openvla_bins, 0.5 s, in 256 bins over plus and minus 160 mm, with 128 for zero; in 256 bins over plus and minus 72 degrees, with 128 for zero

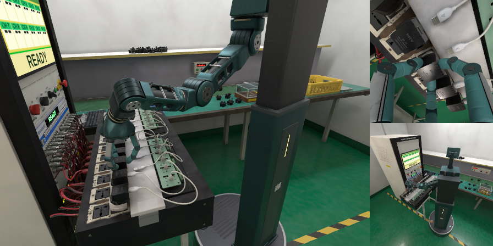R -204 119 622, -6 92 40, 74 31 -60, 35, tips 0 -26 151, 20 11 151, -24 14 151. Base. Camera 540, -2 -91 -41

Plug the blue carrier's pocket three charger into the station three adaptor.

128 131 130 128 128 128 34 128 128 128 127 127 126 128 129 129 128 128 128
